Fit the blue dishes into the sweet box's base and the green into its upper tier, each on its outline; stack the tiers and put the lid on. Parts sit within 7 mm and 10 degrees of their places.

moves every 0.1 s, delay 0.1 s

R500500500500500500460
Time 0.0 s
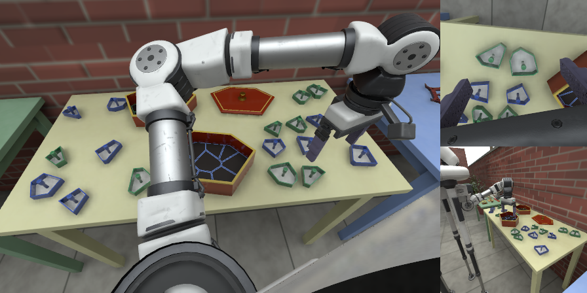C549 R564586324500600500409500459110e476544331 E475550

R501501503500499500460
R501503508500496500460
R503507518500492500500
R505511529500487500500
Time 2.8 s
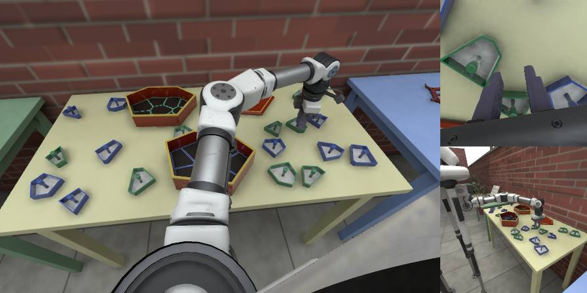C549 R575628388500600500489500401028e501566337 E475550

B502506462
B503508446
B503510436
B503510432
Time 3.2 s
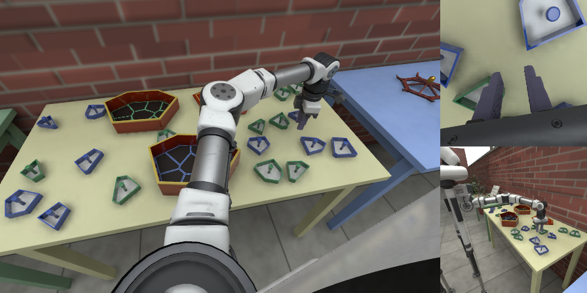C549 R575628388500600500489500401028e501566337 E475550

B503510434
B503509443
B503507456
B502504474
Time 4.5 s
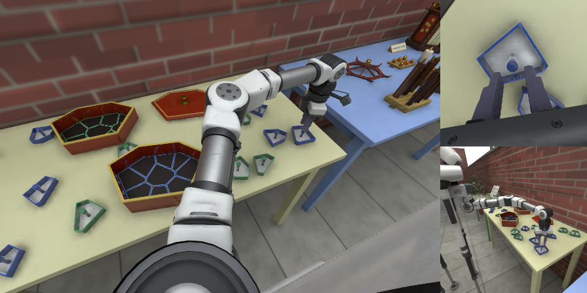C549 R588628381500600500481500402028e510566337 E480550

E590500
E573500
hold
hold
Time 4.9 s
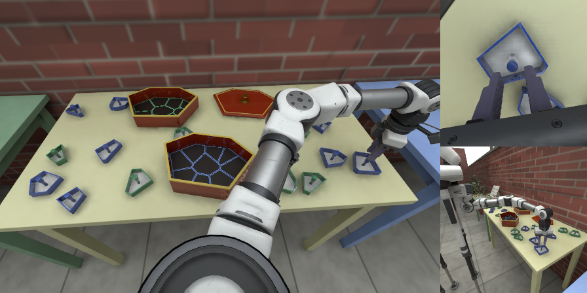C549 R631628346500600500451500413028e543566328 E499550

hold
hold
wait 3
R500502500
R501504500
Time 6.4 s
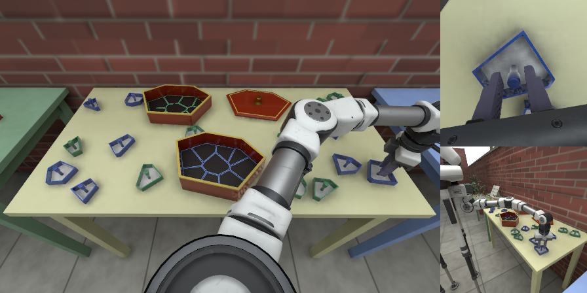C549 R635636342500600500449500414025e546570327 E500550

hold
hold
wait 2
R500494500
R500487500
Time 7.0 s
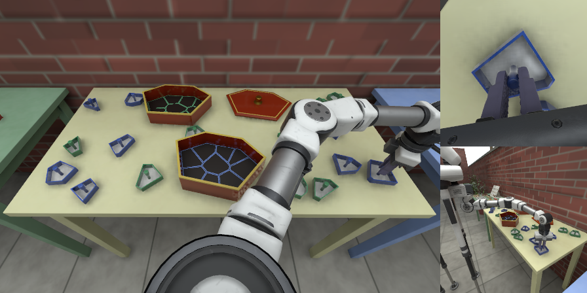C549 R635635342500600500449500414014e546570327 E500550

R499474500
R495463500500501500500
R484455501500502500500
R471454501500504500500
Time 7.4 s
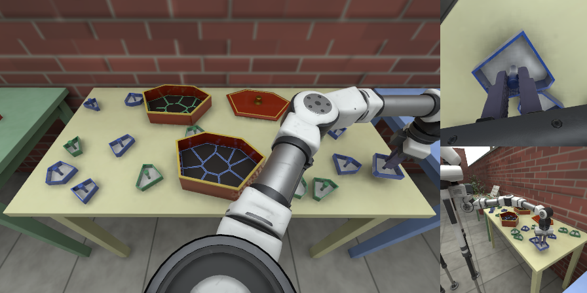C549 R634624342500600500448500415014e545566327 E500550

R457462502500506500500
R448471502500508501500
R443485502499509501500
R442494502499509501500
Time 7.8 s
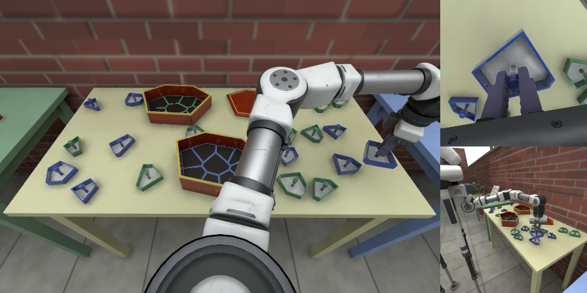C549 R613610343500600501439501421014e524555334 E500550

R442499501499508500500
R442500502500508500500
R442500502500509500500
R442500502499509501500
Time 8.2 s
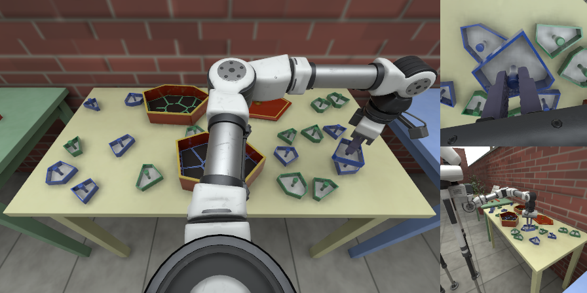C549 R590610344500600501430501428014e500554337 E500550

R442500502499509501500
R442500502499509500500
R442501501500509500500
R442500501500508500500
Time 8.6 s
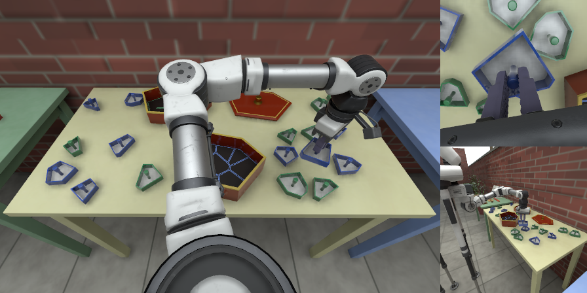C549 R567610344500600500422501438014e477554335 E500550

R442500502500508500500
R442500502499508500500
R443500502499509501500
R444500502500509501500
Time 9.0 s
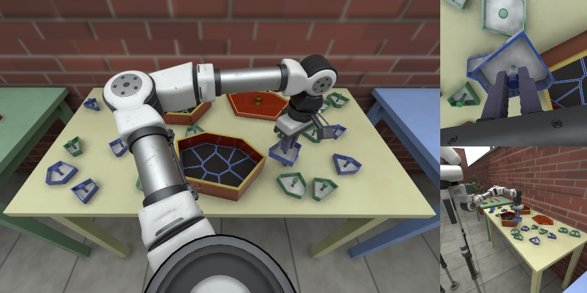C549 R546610345501600500416501446014e461555329 E500550

R446502501500508500500
R450504501500507500500
R463506501500505500500
R477506501500504501500
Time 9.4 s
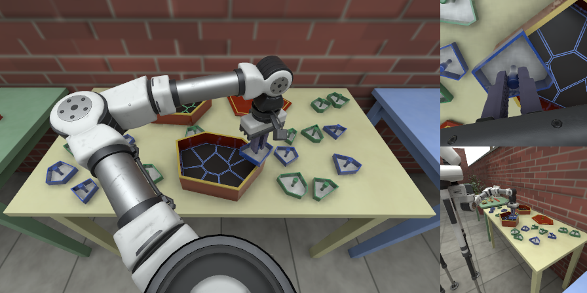C549 R524611346501600500410501456014e440559315 E500550

R489504500
hold
hold
hold
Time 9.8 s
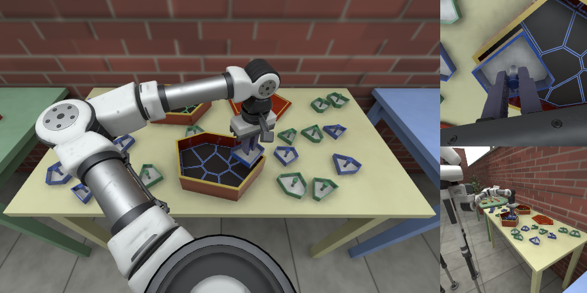C549 R521612346500600500409500458014e438560313 E500550

R499506499
R498512499
R499517499
R501517499
R502517499
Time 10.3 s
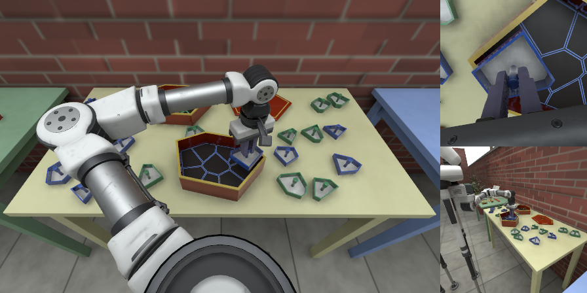C549 R521617345500600500410500457014e437563313 E500550

R502517499
R502517500
R501517500e499512501
R500516500
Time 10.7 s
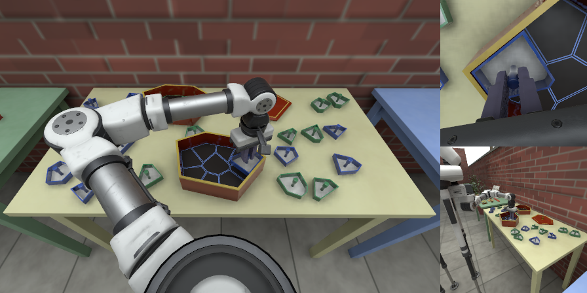C549 R522624345500600500409500458014e437566314 E500550

R500514500
R500510500
R500508500
R500504500
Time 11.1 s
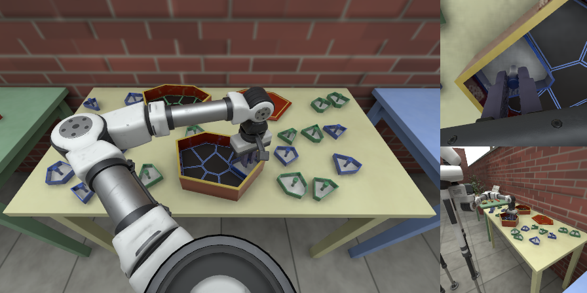C549 R521630345499600500410500457014e437569314 E500550

hold
hold
R500501500500500500514
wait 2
R500498500
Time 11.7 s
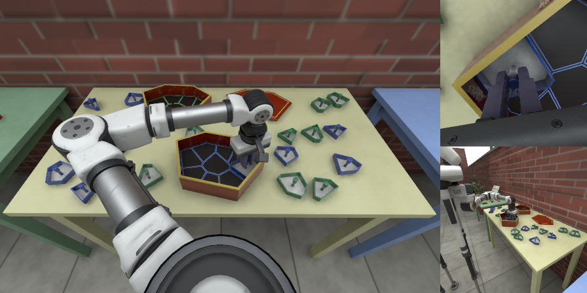C549 R522630345500600500410500457014e437569314 E500550

R500488500
R499477500
R493471500500498500500
R485471500500495500500
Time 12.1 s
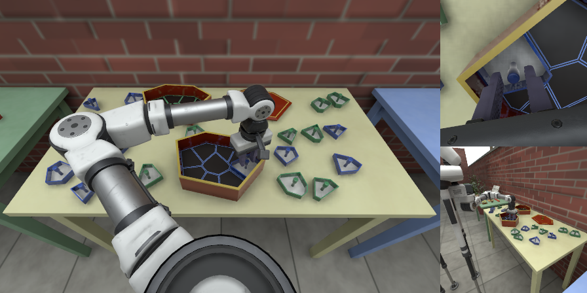C549 R521625345500600500410500457028e437565313 E500550

R470481499500490500500
R457492499500486500500
R447500499500483500500
R444501499500482500500
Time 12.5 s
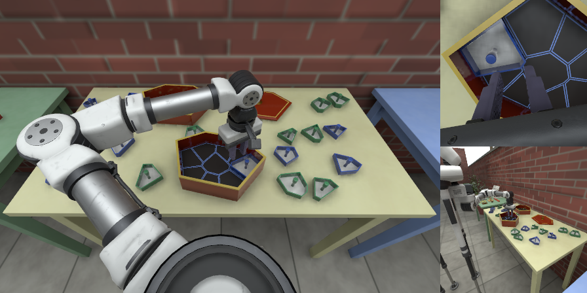C549 R508618345500600500417500444028e427563301 E500550

R442500499500482500500
R442500500499481500500
R442500500499481500500e480505457
R442501499500481500500
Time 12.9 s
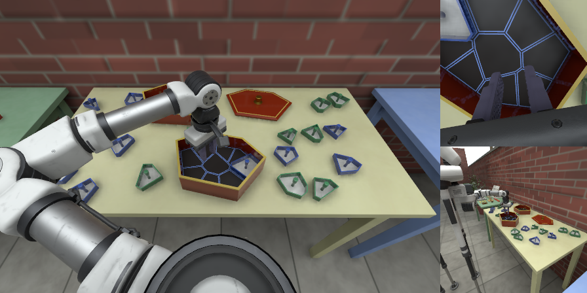C549 R485618345500600500434500425028e417564283 E500550

R442500499500482500500
R442500499500482501500
R442500500500481501500
R442500500500481501500
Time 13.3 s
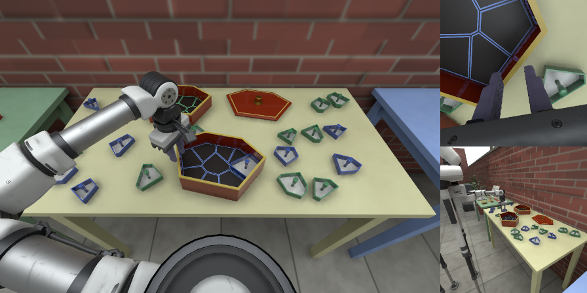C549 R461618344500600500455500410028e412566268 E500550

R442500499500481500500
R442500499500482500500
R442500499500481500500
R442500500500481501500
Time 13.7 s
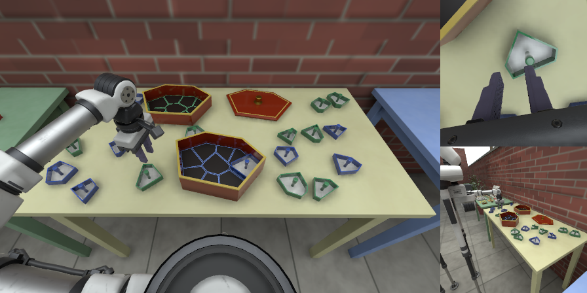C549 R438618344501600500480500402028e410566258 E500550

R442500500500481501500
R443500500500482501500
R443500499500482500500
R442500499500481500500
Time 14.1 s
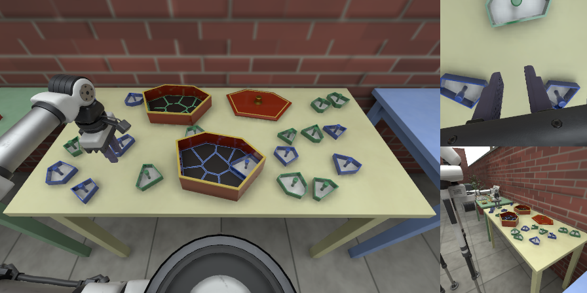C549 R415618344500600500507500400028e410566254 E500550

R442500499500481501500
R442501500500481501500
R442501500500482501500
R442502500500482501500
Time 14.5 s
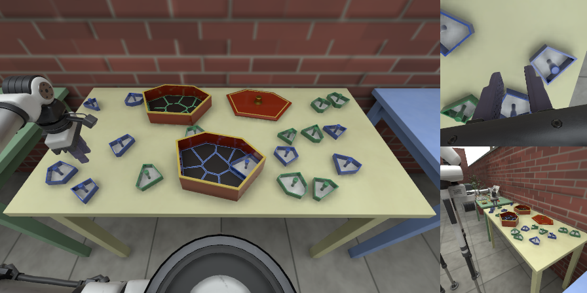C549 R391618344501600500533500406028e410566257 E500550

R445509500500482501500
R450518500500484501500
R463524500500488500500
R476523500500493501500
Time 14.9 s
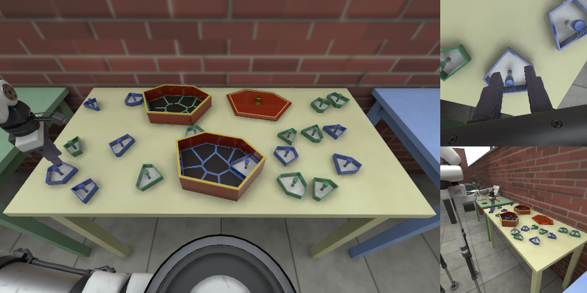C549 R370623343500600500554499416028e411569264 E500550

R489515501500497501500
hold
hold
hold
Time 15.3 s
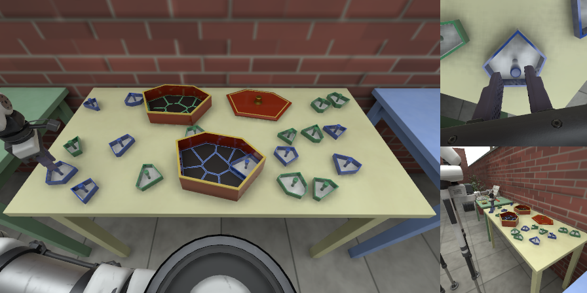C549 R365628343500600500558500418028e411570266 E500550

hold
R500502500
R500505499
R499512498
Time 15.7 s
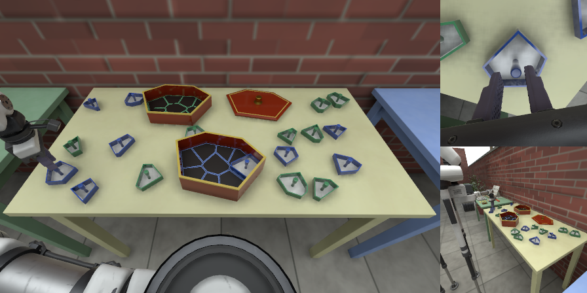C549 R365629343500600500558500418028e411571266 E500550

R499517498
R499518498
R499513498501499500472
R499507499
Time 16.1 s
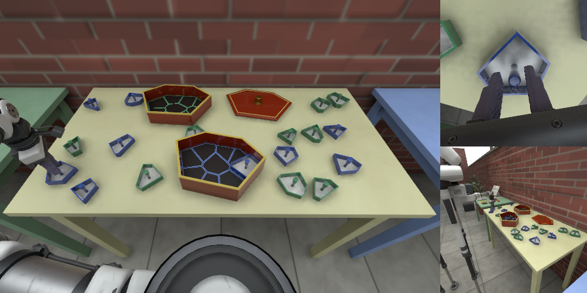C549 R365635342500600500558500418028e411574265 E500550

R500503499500500500500
hold
hold
hold
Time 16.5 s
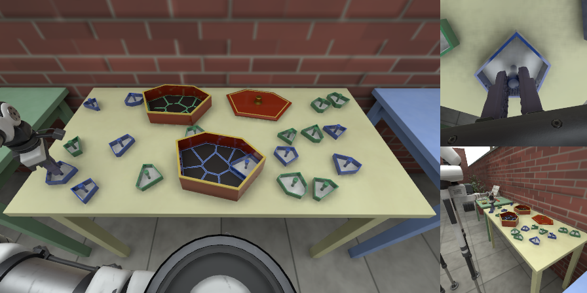C549 R365636342500600500558500418014e411574265 E500550

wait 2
R500492500
R500481500
R501462500
R504449500e501478498
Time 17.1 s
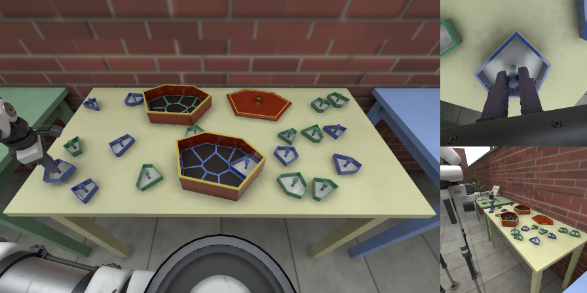C549 R365631342500600500558500418014e411573265 E500550

R517446499500501500500
R531454498500502500500
R545471497500503500500
R554486496500504499500
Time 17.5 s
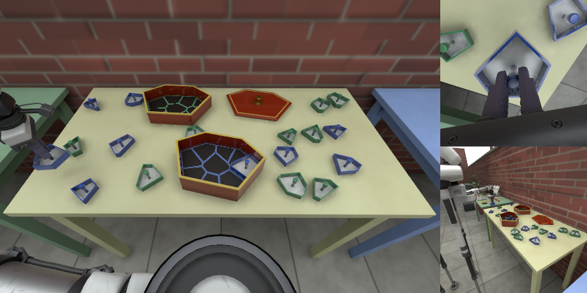C549 R373611342499600500556501417014e411564261 E500550

R559497496500504499500
R561500496500504499500
R562501496500504499500
R561500496500504499500
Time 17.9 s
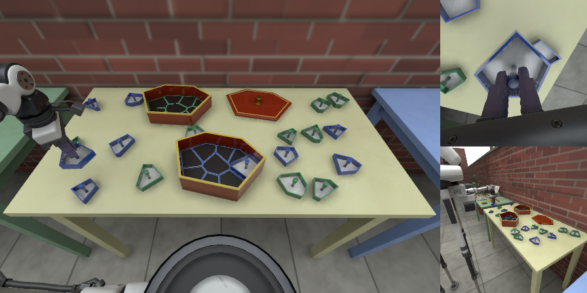C549 R400610340499600501551501414014e410561251 E500550

R561500496500504499500
R561500496500504499500
R562500496499505499500
R561500496500505499500
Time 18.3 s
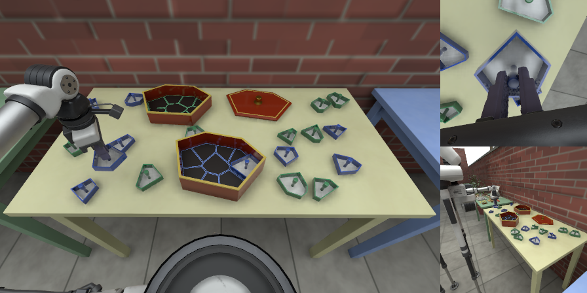C549 R424610338500600500546500411014e410560249 E500550

R561500497500504500500e500500511
R561500496500504500500e500500514
R561500496500504499500e502496520
R561500496500504499500e503493523
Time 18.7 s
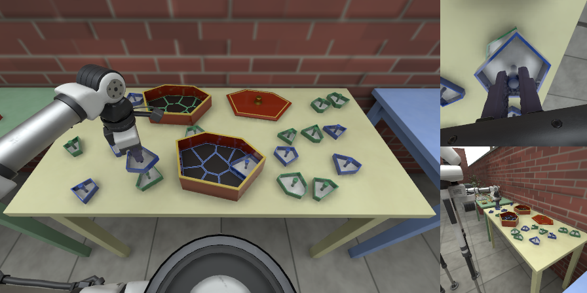C549 R448610336499600500541501409014e411559255 E500550

R561500496500504499500e504494528
R561500496500504499500
R560500496500504499500
R560500496500504500500
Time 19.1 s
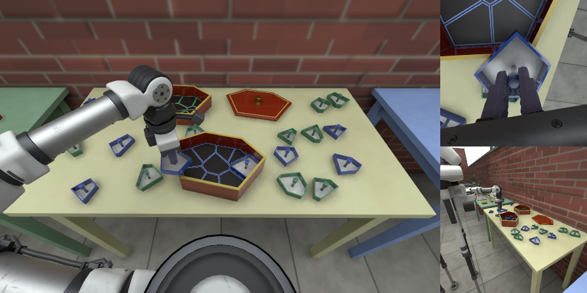C549 R470610335500600500536500407014e412557263 E500550

R560500496500505500500
R560500496500505500500
R557502497500504499500
R552504497500503499500
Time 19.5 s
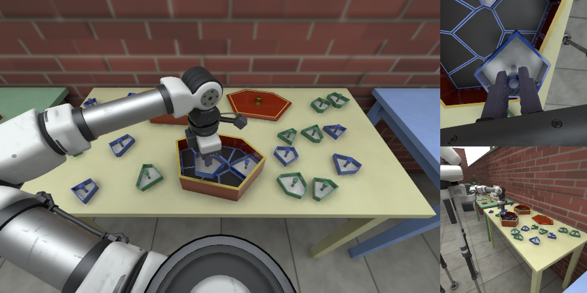C549 R494610333499600500530501405014e418552281 E500550

R539505497500502499500
R525505498500502500500
R511504499
hold
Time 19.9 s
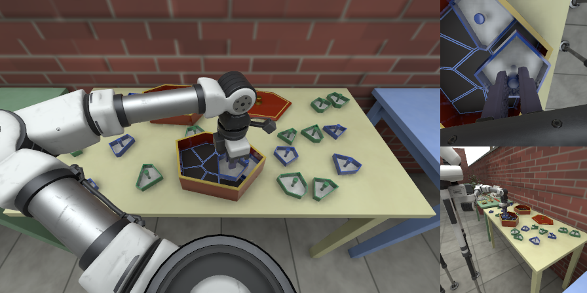C549 R508612332500600500527500404014e426550296 E500550

hold
hold
hold
R500505500
R500511499
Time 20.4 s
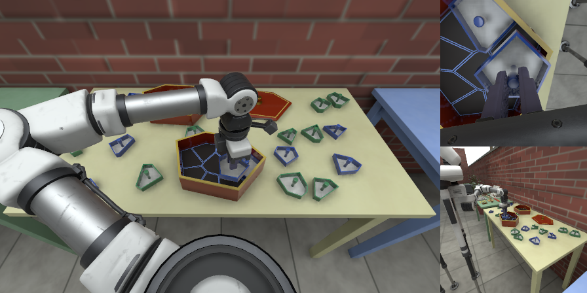C549 R508612332500600500527500404014e426551296 E500550

R500516498
R500516498
R500517499500499500500
R500517499
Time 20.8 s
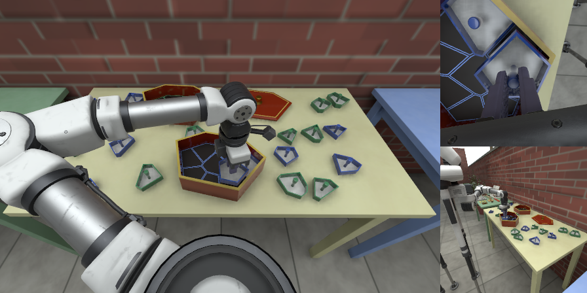C549 R508619332500600500527500404014e426553297 E500550

R500518499
R500517499
R501515499
R502514499
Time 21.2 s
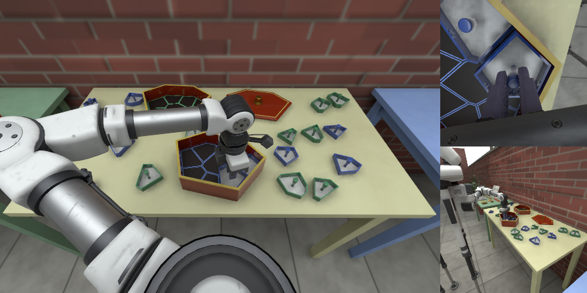C549 R508625331500600500528500404014e425556297 E500550

R502511500
R501508500
R500504500
hold
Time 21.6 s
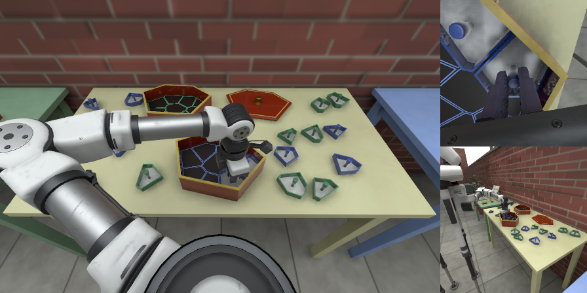C549 R509630331500600500528500404014e426558299 E500550

hold
hold
R500500500500500500514
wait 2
R500498500
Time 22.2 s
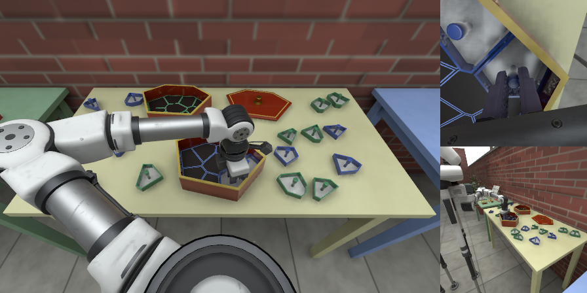C549 R509630331500600500528500404015e426558299 E500550

R500492500
R499484500
R493475500
R484471500500499500500
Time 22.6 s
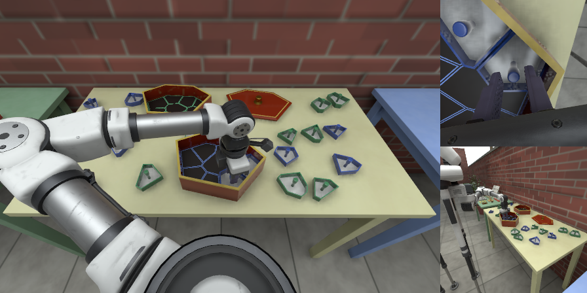C549 R508625331500600500528500404028e425555297 E500550

R468478499500498500500
R454489498500496500500
R445497497500496500500e475509446
R441499497500496500500
